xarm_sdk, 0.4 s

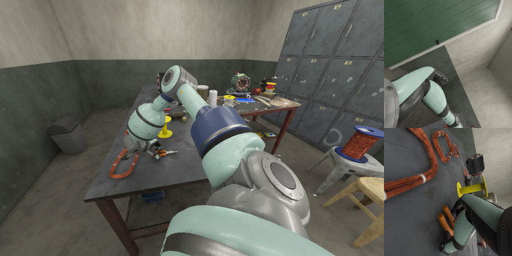R 482 -496 -1, -45 -34 -83, 60 -80 1, 26, tips 16 19 106, 16 76 107, 6 43 74, -10 40 66. L 469 66 294, 37 -91 17, -93 -36 10, 96, tips 15 12 123, 21 -106 124, 4 -106 125, -13 -107 122. Camera 87 -81 501, 38 -77 -51, -90 -44 1
right.set_servo_cartesian([482.5, -496.4, -0.8, 179.5, 34.2, 36.3])
right.set_gripper_position(226)
right.move_thumb(15.6, 18.9, 106.2)
right.move_index(16.2, 75.5, 107.3)
right.move_middle(6.3, 43.5, 74.2)
right.move_ring(-9.8, 39.8, 66.3)
left.set_servo_cartesian([469.2, 66.4, 294.1, 31.3, -78.4, 80.4])
left.set_gripper_position(850)
left.move_thumb(15.0, 12.0, 123.1)
left.move_index(21.1, -105.6, 124.2)
left.move_middle(4.0, -106.2, 125.3)
left.move_ring(-12.6, -106.9, 121.5)

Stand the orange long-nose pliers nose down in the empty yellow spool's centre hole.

right.set_servo_cartesian([480.8, -496.5, -4.0, 179.9, 34.3, 36.6])
right.set_gripper_position(65)
right.move_thumb(17.7, 36.9, 101.0)
right.move_index(19.4, 57.1, 100.1)
right.move_middle(6.3, 43.5, 71.2)
right.move_ring(-9.8, 39.8, 63.2)
left.set_servo_cartesian([469.6, 66.2, 294.0, 31.1, -78.4, 80.5])
